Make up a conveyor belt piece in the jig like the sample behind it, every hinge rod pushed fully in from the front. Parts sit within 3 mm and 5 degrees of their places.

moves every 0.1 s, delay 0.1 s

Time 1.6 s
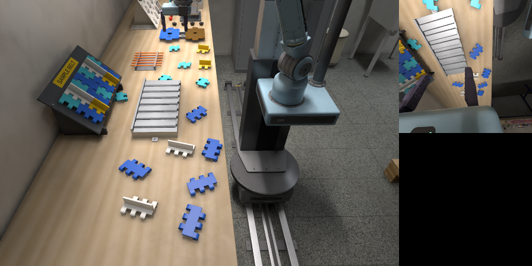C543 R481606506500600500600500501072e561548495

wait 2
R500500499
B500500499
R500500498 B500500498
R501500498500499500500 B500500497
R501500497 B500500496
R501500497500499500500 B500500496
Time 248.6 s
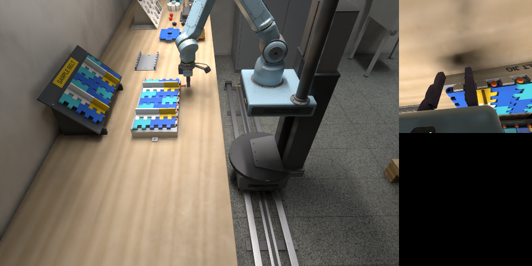C543 R482677519500600500502500400039e523560546

R487500501
R486500500
R486500500
R489500500e493505504
R492500499
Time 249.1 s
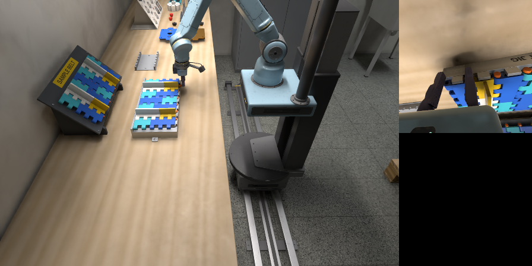C543 R475677519501600500502500400039e520563547

R495501500
R497500500
hold
R499500500
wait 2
R505498500
R510494500
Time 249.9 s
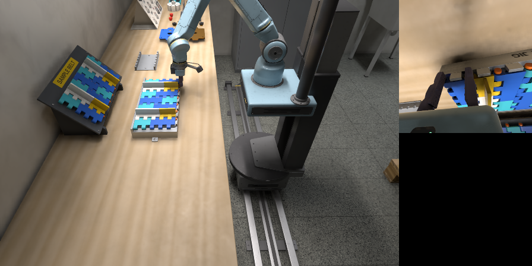C543 R474677519501600500502500400039e519563548

R509482499
R503470497
R500457485
R500451470
R500458454
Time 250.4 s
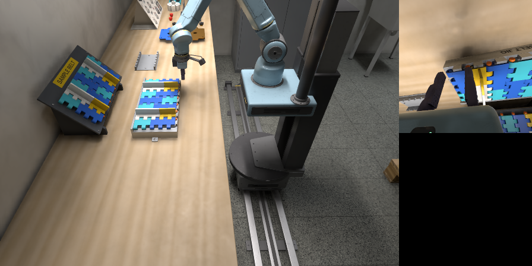C543 R477661515500600500502500400039e530555546

R499470445
R499477441
R500481446
R500486459
R499491473
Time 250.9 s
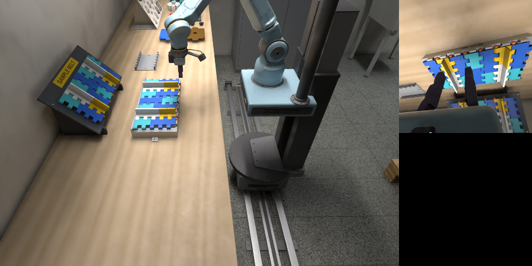C543 R476647487500600500502500400039e530557534

R499496488
R499499497
hold
hold
hold
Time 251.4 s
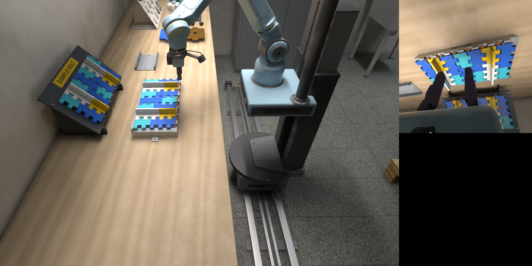C543 R476645482500600500502500400039e529557532

hold
hold
hold
hold
hold
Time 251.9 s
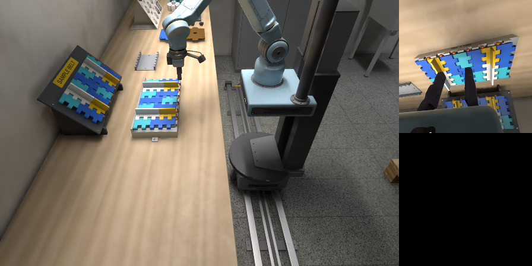C543 R476645482500600500502500400039e529557532

done
